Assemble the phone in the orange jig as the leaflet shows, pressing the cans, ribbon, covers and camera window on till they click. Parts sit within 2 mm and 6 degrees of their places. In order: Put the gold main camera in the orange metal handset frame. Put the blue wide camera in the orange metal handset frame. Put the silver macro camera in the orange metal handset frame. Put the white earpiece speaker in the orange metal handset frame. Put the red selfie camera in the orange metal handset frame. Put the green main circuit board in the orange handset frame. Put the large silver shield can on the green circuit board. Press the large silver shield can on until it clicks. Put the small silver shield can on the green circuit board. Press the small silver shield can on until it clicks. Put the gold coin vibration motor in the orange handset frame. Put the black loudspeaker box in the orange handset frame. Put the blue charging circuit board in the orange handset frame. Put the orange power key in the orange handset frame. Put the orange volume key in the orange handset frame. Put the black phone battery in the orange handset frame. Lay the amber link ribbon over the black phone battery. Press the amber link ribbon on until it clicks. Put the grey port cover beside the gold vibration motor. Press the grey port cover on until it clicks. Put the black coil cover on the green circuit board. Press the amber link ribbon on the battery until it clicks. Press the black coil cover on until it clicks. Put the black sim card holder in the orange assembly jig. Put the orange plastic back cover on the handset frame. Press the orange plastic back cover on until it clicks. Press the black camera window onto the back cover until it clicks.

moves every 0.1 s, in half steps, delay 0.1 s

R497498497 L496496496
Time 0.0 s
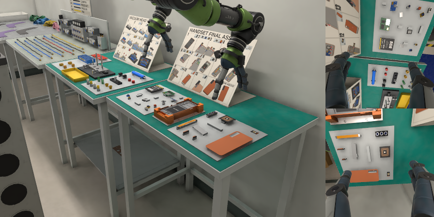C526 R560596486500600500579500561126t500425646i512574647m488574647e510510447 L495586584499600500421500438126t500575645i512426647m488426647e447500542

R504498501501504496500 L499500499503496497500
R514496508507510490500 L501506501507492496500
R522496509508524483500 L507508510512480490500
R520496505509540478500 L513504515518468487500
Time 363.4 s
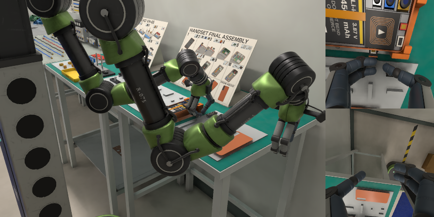C526 R584609414500600500438500421060t500461637i512538638m488537639e506607409 L538629504500600500580500560011t500514629i512486630m488487631e444606499

L495502506
L496496504
L496492504
L496490502
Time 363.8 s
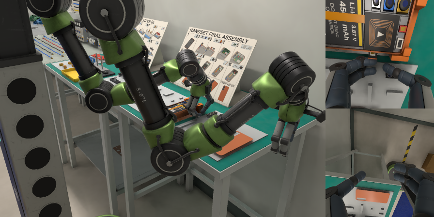C526 R584609414500600500438500421060t500461637i512538638m488537639e506607409 L537630505500600500580500560011t500514629i512486630m488487631e443606499

L496492502
L495494503
L495498506
L492498509
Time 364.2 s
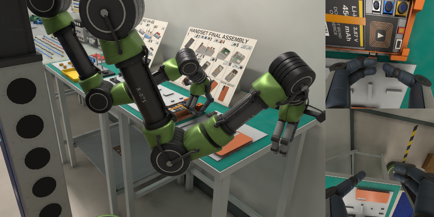C526 R584609414500600500438500421060t500461637i512538638m488537639e506607409 L537628505500600500580500560011t500514629i512486630m488487631e443606499

L492498509
L491496508
hold
hold
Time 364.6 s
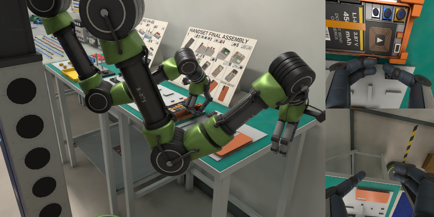C526 R584609414500600500438500421060t500461637i512538638m488537639e506607409 L536628507500600500580500560011t500514629i512486630m488487631e443606500

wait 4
L500498497
L504498496t500505500i500496500m500496500
L508496500t500508500i500492500m500492500
L512492505t500504500i500496500m500496500
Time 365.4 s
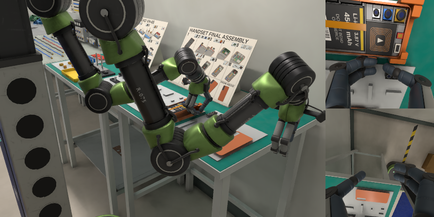C526 R584609414500600500438500421060t500461637i512538638m488537639e506607409 L536628507500600500580500560012t500515629i512486630m488486631e443606499

L516488512t500509500i500490500m500490500
L519484515t500504500i500496500m500496500
L521482516t500511500i500489500m500489500
L521480516t500503500i500497500m500497500
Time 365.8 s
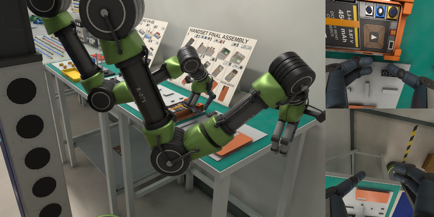C526 R584609414500600500438500421060t500461637i512538638m488537639e506607409 L539627508500600500580500560030t500524630i512477630m488477631e446605500

L518482516t500510503i500490503m500490503
L515486513t500515514i500484515m500484515
L508490512t500518515i500486514m500486514
L499494510m500491509
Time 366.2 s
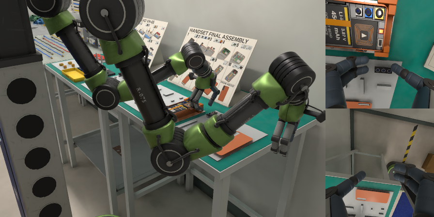C526 R584609414500600500438500421060t500461637i512538638m488537639e506607409 L543624510500600500580500560052t500535634i512466636m488466636e450603501

L493498510t500506504i500494504m500494504
L491498510
L491498510
L491498508m500499500
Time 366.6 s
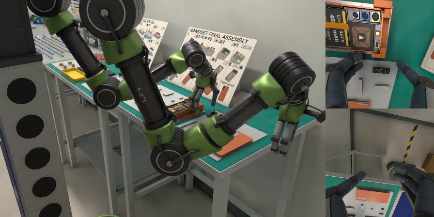C526 R584609414500600500438500421060t500461637i512538638m488537639e506607409 L543623512500600500580500560075t500548645i512455646m488455646e450603501

hold
L495500503
L496500504
hold
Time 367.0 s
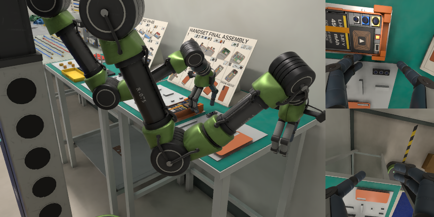C526 R584609414500600500438500421060t500461637i512538638m488537639e506607409 L542623513500600500580500560078t500548645i512453647m488453647e449604501

hold
L496498502
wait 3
L497498500
L501496496
